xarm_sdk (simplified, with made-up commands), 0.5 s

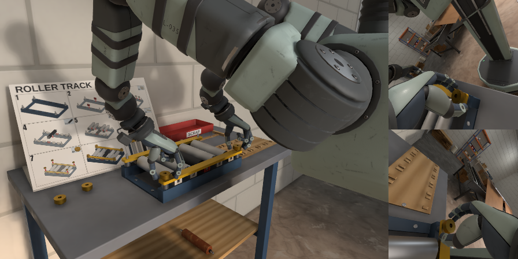R 417 -161 73, -1 -1 -100, -55 -84 1, 36, tips 12 15 104, 20 64 105, 5 64 105, -8 35 53. L 418 139 72, -1 0 -100, 50 86 0, 37, tips 13 -14 105, 20 -65 106, 5 -63 105, -8 -35 52. Base. Camera -49 521 375, 67 -69 -29, -71 -70 2
right.set_servo_cartesian([417.3, -160.8, 72.9, 179.6, 0.1, -33.2])
right.set_gripper_position(384)
right.move_thumb(12.3, 14.9, 103.9)
right.move_index(19.6, 63.7, 105.3)
right.move_middle(4.9, 64.1, 105.2)
right.move_ring(-8.3, 34.6, 52.8)
left.set_servo_cartesian([418.2, 139.4, 72.0, -179.7, -0.6, 149.9])
left.set_gripper_position(390)
left.move_thumb(13.0, -14.4, 104.6)
left.move_index(20.1, -64.7, 105.6)
left.move_middle(5.5, -63.2, 105.1)
left.move_ring(-8.4, -35.0, 52.4)
base.move(0.0, 0.0, 0.0)

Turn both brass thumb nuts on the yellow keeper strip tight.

right.set_servo_cartesian([417.4, -160.9, 73.1, 180.2, 0.4, 32.1])
right.set_gripper_position(387)
right.move_thumb(12.1, 14.5, 103.9)
right.move_index(19.6, 64.1, 105.3)
right.move_middle(4.8, 64.6, 105.2)
right.move_ring(-8.3, 34.0, 55.2)
left.set_servo_cartesian([418.1, 137.8, 71.6, -180.4, -0.5, 210.3])
left.set_gripper_position(382)
left.move_thumb(13.1, -14.7, 104.6)
left.move_index(19.5, -63.3, 105.2)
left.move_middle(5.4, -63.1, 105.0)
left.move_ring(-8.4, -34.0, 54.8)
base.move(0.0, 0.1, 0.0)
